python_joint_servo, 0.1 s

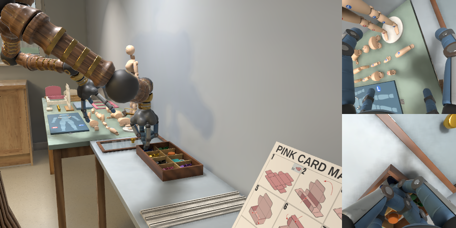R joints 12 54 -89 83 55 -84 69, 608 117 43, 0 5 -100, 100 4 0, 0, tips 0 35 114, -10 -1 159, -2 -8 138, -20 0 179. L joints 107 69 -129 144 7 -81 165, 447 467 180, 52 35 -78, 45 -89 -10, 195, tips 0 110 179, 110 0 179, 0 -110 179, -110 0 179. Torso joints 461. Base. Camera 278 -1301 500, 30 93 -21, 95 -31 0
right.servo_j([0.216, 0.939, -1.553, 1.449, 0.955, -1.463, 1.200])
right.gripper.move(0.000)
right.move_thumb(0.000, 0.035, 0.114)
right.move_index(-0.010, -0.001, 0.159)
right.move_middle(-0.002, -0.008, 0.138)
right.move_ring(-0.020, 0.000, 0.179)
left.servo_j([1.868, 1.203, -2.258, 2.516, 0.131, -1.420, 2.882])
left.gripper.move(0.195)
left.move_thumb(0.000, 0.110, 0.179)
left.move_index(0.110, 0.000, 0.179)
left.move_middle(0.000, -0.110, 0.179)
left.move_ring(-0.110, 0.000, 0.179)
torso.move(0.461)
base.move(0.000, 0.000, 0.000)

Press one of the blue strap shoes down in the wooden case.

right.servo_j([0.212, 0.940, -1.549, 1.440, 0.957, -1.461, 1.194])
right.move_thumb(0.000, 0.034, 0.122)
right.move_index(-0.021, 0.000, 0.147)
right.move_middle(0.000, -0.016, 0.128)
